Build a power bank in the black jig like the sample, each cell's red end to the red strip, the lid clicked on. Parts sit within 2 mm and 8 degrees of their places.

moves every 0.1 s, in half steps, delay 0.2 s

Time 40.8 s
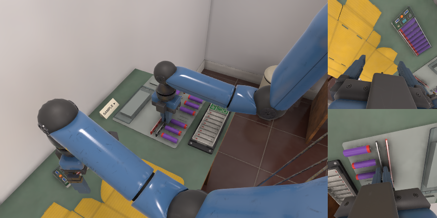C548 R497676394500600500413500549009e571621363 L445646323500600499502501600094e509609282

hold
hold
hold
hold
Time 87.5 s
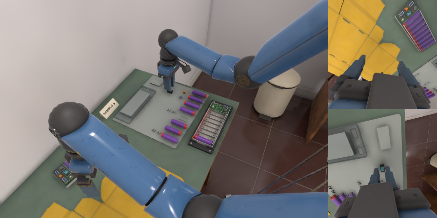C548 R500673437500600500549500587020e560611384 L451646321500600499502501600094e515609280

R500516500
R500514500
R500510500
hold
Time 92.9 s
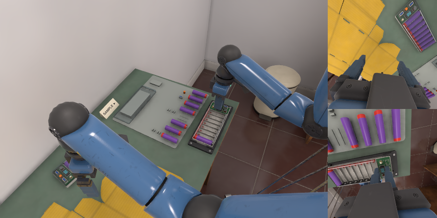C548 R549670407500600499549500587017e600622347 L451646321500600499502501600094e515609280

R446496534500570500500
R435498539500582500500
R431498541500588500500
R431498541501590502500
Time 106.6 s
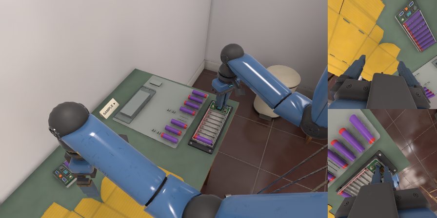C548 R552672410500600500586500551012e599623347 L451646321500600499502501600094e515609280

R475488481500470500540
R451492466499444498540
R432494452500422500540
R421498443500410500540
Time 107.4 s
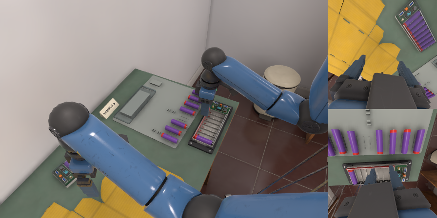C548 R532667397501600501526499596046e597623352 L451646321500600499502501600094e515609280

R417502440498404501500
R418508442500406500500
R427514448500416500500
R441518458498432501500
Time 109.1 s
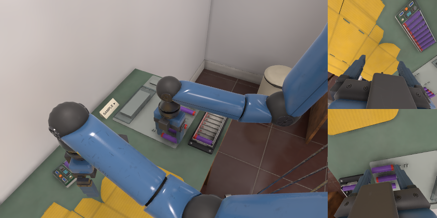C548 R500675373500600500413500549070e578621357 L451646321500600499502501600094e515609280

hold
hold
R500500500500500500488
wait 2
R500498500
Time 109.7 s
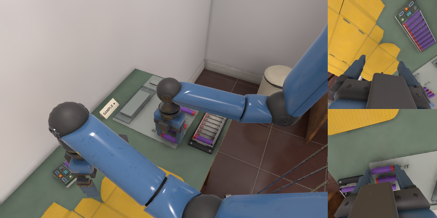C548 R500676373500600500413500549070e578621357 L451646321500600499502501600094e515609280

hold
hold
R500498500500500500493
R500492500500500500504
R500482500
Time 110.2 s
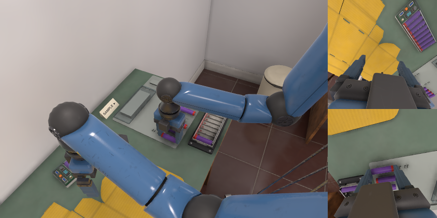C548 R500675373500600500413500549063e578621357 L451646321500600499502501600094e515609280

R500472500
R502466499
R509470499
R523478499
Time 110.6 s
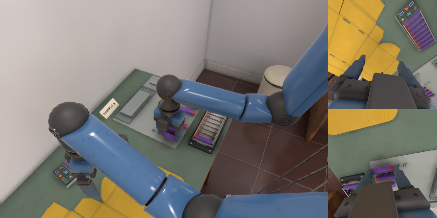C548 R499672373500600500413500549063e577621357 L451646321500600499502501600094e515609280

R552486502
R582492503500498500500
R599498504
R603502503501498497500
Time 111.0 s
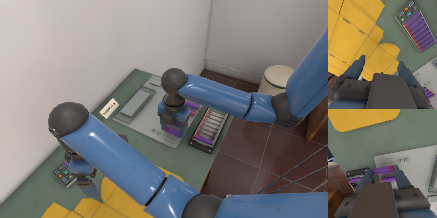C548 R505667373500600500413500549063e582622357 L450646321500600499502501600094e515609280

R589506500501498497500
R568508500500498500500
R540508502
R518506502
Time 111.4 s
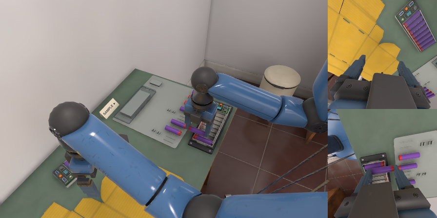C548 R527667374500600500412500548063e602623352 L451646321500600499502501600094e515609280

R507504500
hold
hold
hold
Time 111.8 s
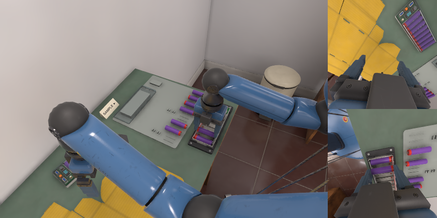C548 R532668374500600500412500547063e608622350 L451646321500600499502501600094e515609280

R500502500
R502504499
R502508499
R500514500
R500516500
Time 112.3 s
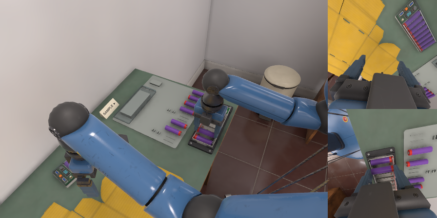C548 R533669374500600500412500547063e608622350 L451646321500600499502501600094e515609280

R500514500
R500510500
R500506500
hold
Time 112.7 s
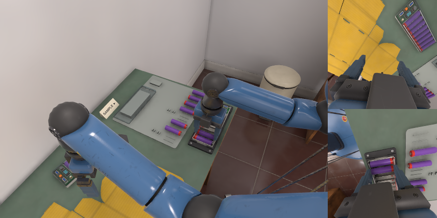C548 R533672374500600500412500547063e608622350 L451646321500600499502501600094e515609280

hold
hold
R500498500500500500510
R500498500500500500504
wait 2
R500500500
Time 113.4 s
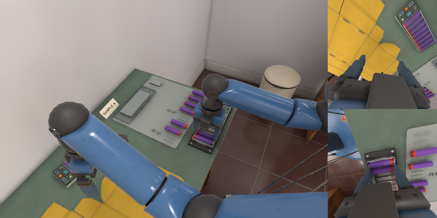C548 R533673374500600500412500547063e608622350 L451646321500600499502501600094e515609280

hold
R500492500
R500480500
R497476502
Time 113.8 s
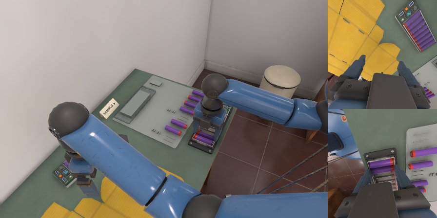C548 R532673374500600500412500547067e608622350 L451646321500600499502501600094e515609280

R490482507
R475488517500500500503
R452492532
R435498543500502500500
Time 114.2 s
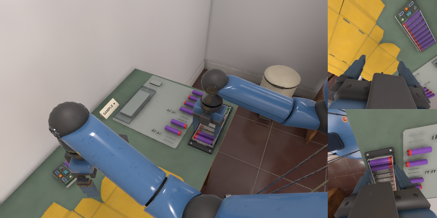C548 R531669375500600500412500547067e607622350 L451646321500600499502501600094e515609280

R427506549
R430512547500502500500
R444514538
R462514526502502499500
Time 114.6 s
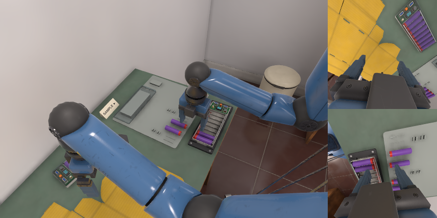C548 R518669383500600500412500548070e592623355 L451646321500600499502501600094e515609280

R480512513
R492508506
hold
hold
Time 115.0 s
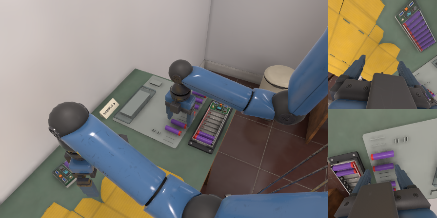C548 R509672390501600500413501549070e582622359 L451646321500600499502501600094e515609280

hold
R499504498498500501500
R499508498
R499510498
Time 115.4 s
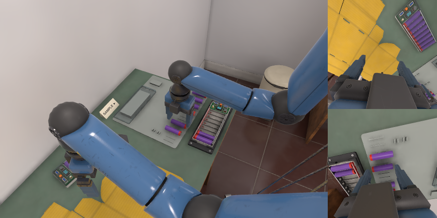C548 R509673390501600500413500549070e582622359 L451646321500600499502501600094e515609280

R500510500
R500506500
R500504500501500502488
hold
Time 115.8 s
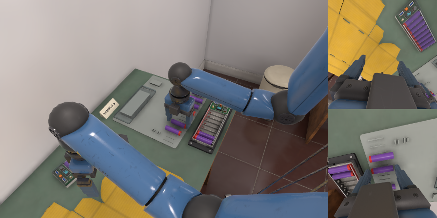C548 R509675390500600500413500549070e582622359 L451646321500600499502501600094e515609280

R502500499
hold
hold
hold
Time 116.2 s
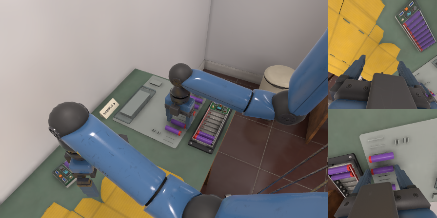C548 R509675390500600500413500549064e582622359 L451646321500600499502501600094e515609280

R500498500
R500492500500500500493
R500482500500500500504
R500472500
R500466500
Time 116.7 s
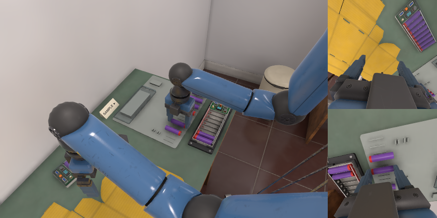C548 R509674390500600500413500549063e582622359 L451646321500600499502501600094e515609280

R502470499500506500500
R506478498499518498500
R513486494499542498500
R521492491500566500500
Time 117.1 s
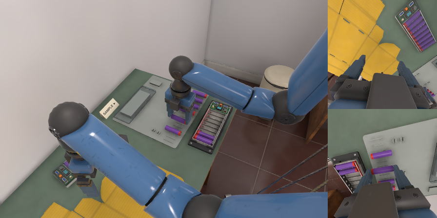C548 R509668389500600500415500553063e582622359 L451646321500600499502501600094e515609280

R525496488500582500500
R528498488500592500500
R528498488500594500500
R528500488500594500500
